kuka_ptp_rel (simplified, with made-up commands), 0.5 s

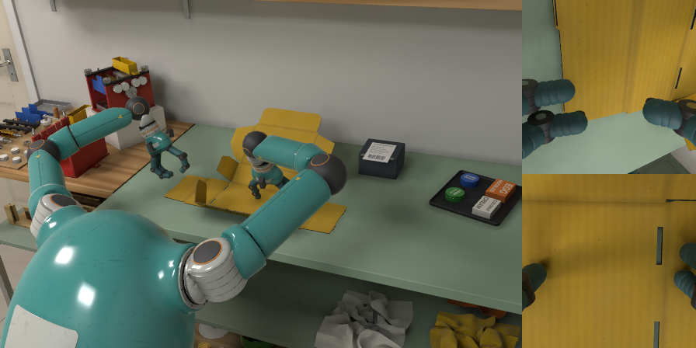R joints 133 54 -92 97 -95 72 -24, 608 -70 21, 38 2 -92, 14 -99 3, 101, tips 0 -58 146, 12 61 146, -12 59 147. L joints 96 82 -48 93 -66 85 -49, 549 243 53, 3 -45 -89, 7 -89 46, 41, tips 0 32 129, 12 -31 131, -12 -22 128. Torso joints 329. Base. Camera -651 -839 942, 73 47 -49, 51 -86 -7

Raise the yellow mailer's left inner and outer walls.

R: PTP_REL {A1 -0.03, A2 0.03, A3 0.00, A4 -0.02, A5 0.00, A6 -0.04, A7 -0.05}
R: GRIP(99.1)
R: SET_thumb({thumb_x 0.0, thumb_y -4.5, thumb_z -0.6})
L: PTP_REL {A1 -0.24, A2 -3.32, A3 -2.98, A4 2.50, A5 -7.13, A6 -0.60, A7 4.28}
L: GRIP(45.2)
L: SET_middle({middle_x 0.0, middle_y -10.9, middle_z 3.0})
